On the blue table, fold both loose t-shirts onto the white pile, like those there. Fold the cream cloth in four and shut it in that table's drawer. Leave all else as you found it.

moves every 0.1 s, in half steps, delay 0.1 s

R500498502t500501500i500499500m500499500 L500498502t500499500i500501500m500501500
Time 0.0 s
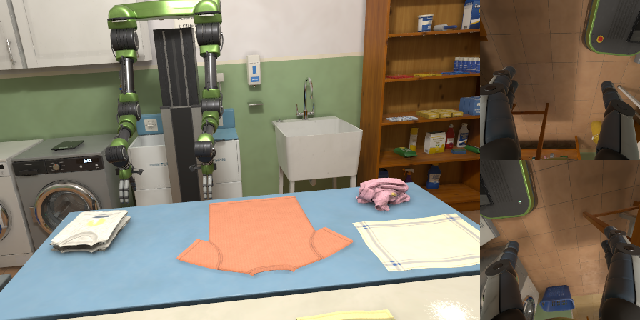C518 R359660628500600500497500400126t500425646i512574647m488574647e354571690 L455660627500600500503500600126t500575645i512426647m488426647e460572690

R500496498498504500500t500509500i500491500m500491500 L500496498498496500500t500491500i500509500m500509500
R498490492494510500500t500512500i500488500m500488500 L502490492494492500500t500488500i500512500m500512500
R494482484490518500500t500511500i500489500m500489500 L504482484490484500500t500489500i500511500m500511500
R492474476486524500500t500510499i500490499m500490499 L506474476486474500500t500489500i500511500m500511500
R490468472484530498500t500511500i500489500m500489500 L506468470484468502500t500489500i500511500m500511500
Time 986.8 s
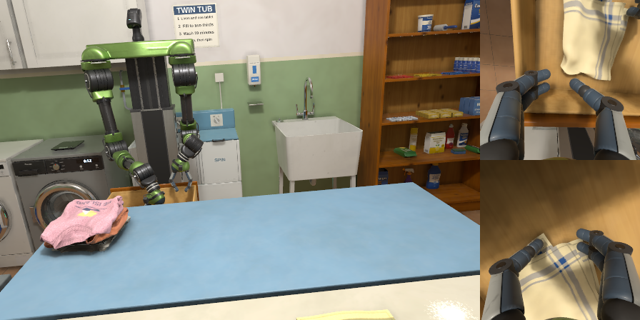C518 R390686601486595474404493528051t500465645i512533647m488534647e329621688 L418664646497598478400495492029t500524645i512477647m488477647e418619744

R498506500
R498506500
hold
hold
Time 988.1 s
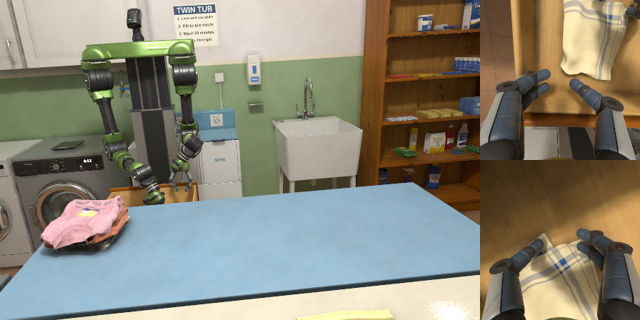C518 R390687601487595473404494528050t500466645i512533647m488534647e329621688 L418664646497598478400495492029t500524645i512477647m488477647e418619744

hold
R496506502500500498500t500498501
R496506502498500498500
hold
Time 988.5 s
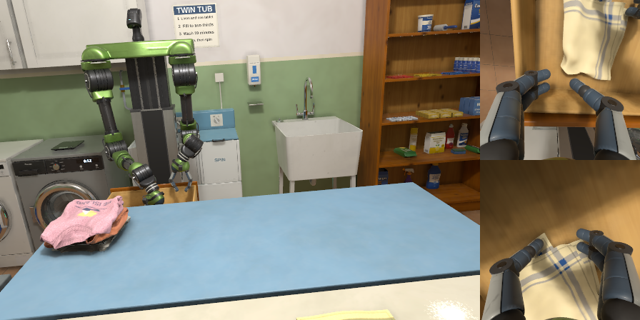C518 R390687601488596473404496527050t500466646i512533647m488534646e328621689 L418664646497598478400495492029t500524645i512477647m488477647e418619744

R498504502500500498500t500498500
Rt500498500
R498506500
hold
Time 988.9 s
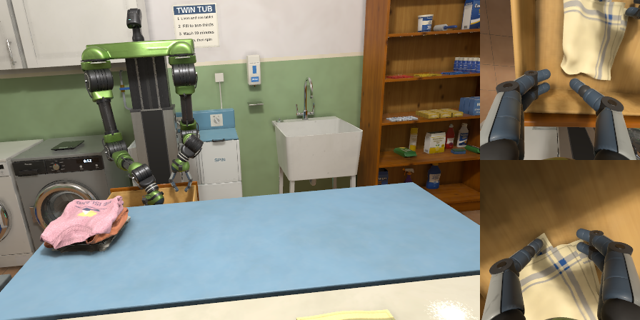C518 R390687601489596473404497527052t500465646i512533647m488534646e328622689 L418664646497598478400495492029t500524645i512477647m488477647e418619744

hold
hold
R496504502t500509500i500492500m500492501
R494504502t500512500i500488500m500488501
R492506503500500502500t500513499i500488500m500488500
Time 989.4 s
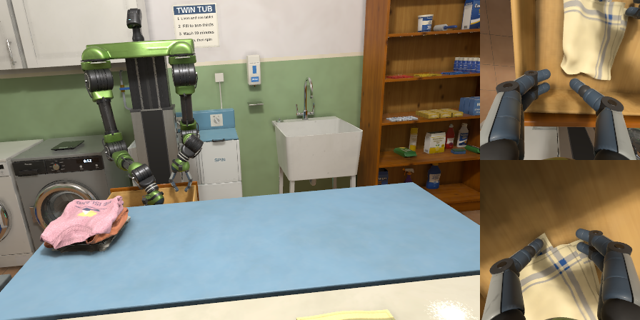C518 R390687601489596474404496527042t500470646i512528647m488532647e328622689 L418664646497598478400495492029t500524645i512477647m488477647e418619744

R492506503t500506500i500495500m500487500
R492506503t500505500i500496500m500494500
R492504503500500500500m500494500
R492504505m500494500
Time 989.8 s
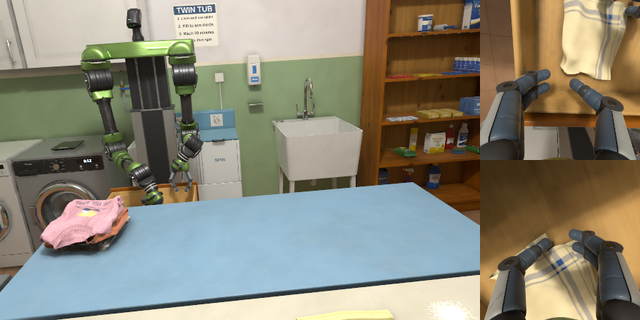C518 R389687601488596474404495527028t500478646i512521647m488525647e328622689 L418664646497598478400495492029t500524645i512477647m488477647e418619744

R490506505500502502500t500505498i500496499m500495499
R490504505t500514495i500490497m500489497
R490504505t500517493i500487496m500487496
R492504503t500510497i500492498m500491498
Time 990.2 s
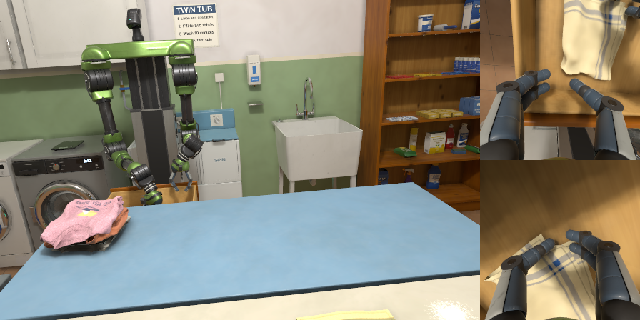C518 R387687601486596474404494528008t500490642i512513645m488517645e327622690 L418664646497598478400495492029t500524645i512477647m488477647e418619744

Rt500489503i500507502m500503502
R500498502m500508503
Rt500488504m500509504
Rm500509504
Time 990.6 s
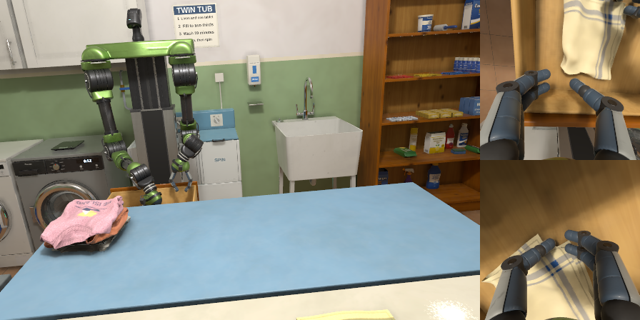C518 R387687602487596474404494528019t500481645i512518646m488516645e327622690 L418664646497598478400495492029t500524645i512477647m488477647e418619744

Rm500508503
hold
Rm500508502
R496500502
R496494502
R498490502
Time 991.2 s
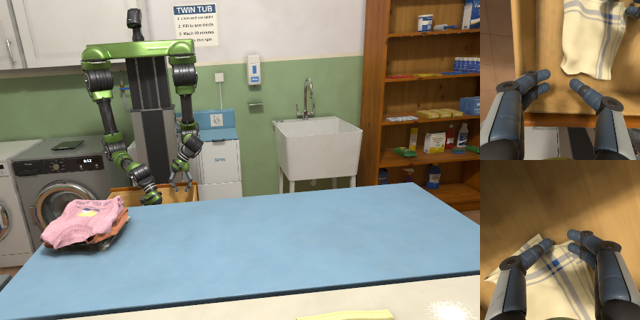C518 R387687602487596474404494528024t500480645i512519646m488522647e327622690 L418664646497598478400495492029t500524645i512477647m488477647e418619744

R498486502
R500482502m500498500
R500482502m500495499
R500484502
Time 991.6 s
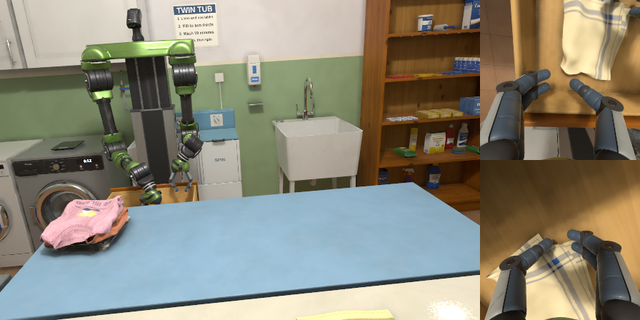C518 R387685602487596474404494528025t500480645i512519646m488524648e326622690 L418664646497598478400495492029t500524645i512477647m488477647e418619744

Rm500496499
Rm500498499
hold
hold
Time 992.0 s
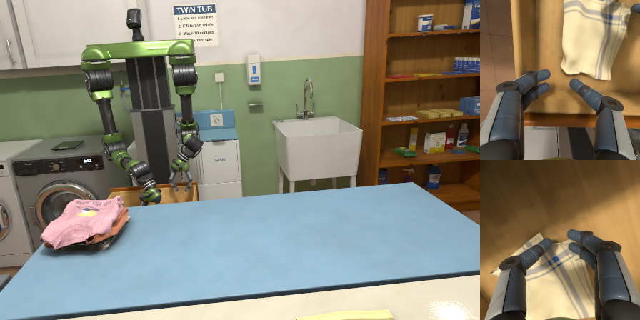C518 R387683602487596474404494528022t500480645i512519646m488519647e326622690 L418664646497598478400495492029t500524645i512477647m488477647e418619744

R502498500t500495500i500505500m500505500
R506498500t500486500i500514500m500514500
R508498501t500484500i500515500m500516500
R508498501i500512500m500512500
R508498503
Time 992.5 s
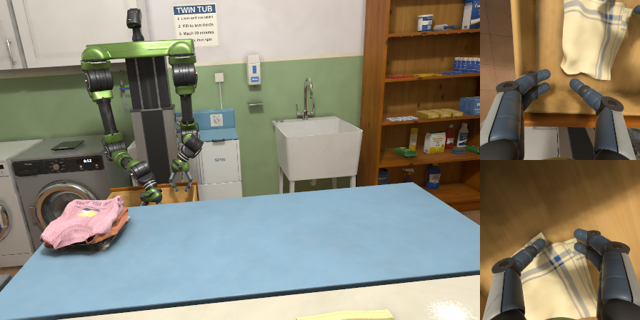C518 R388683601486596474404494528051t500465646i512533647m488533647e327622690 L418664646497598478400495492029t500524645i512477647m488477647e418619744

R508498503500500498500t500498500
R508498503
R508498501
R508498501
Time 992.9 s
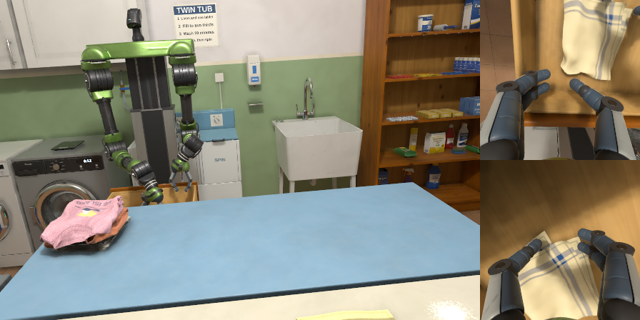C518 R390683602487596474404495528055t500463645i512535646m488535647e328622690 L418664646497598478400495492029t500524645i512477647m488477647e418619744

R508498501
R508498501498498498500
R508498503
R506498502
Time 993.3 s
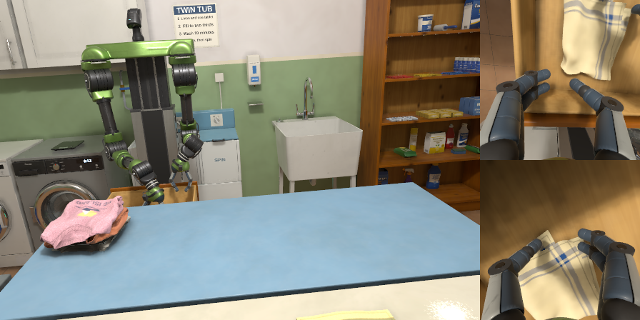C518 R391683601488596473404496527055t500463645i512535646m488535647e328622689 L418664646497598478400495492029t500524645i512477647m488477647e418619744

R504498502500500500500
hold
hold
hold
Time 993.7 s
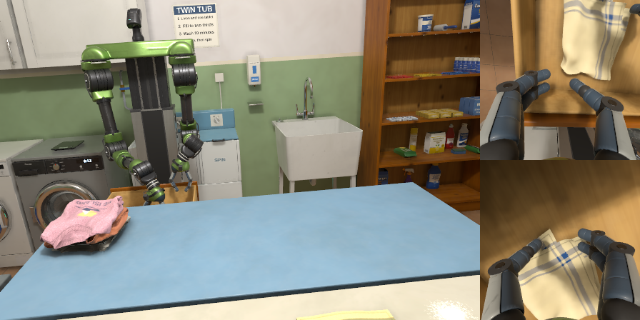C518 R392683601488596473404495527055t500463645i512535646m488535647e328622689 L418664646497598478400495492029t500524645i512477647m488477647e418619744

hold
R498502502
R498506502
R498508502
R498510502
R498508500
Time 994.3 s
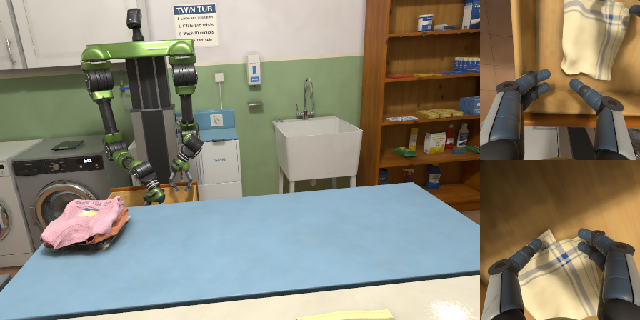C518 R391684602488596474404495527055t500463645i512535646m488535647e328622689 L418664646497598478400495492029t500524645i512477647m488477647e418619744

R498508500
R498508500
R498508502
hold
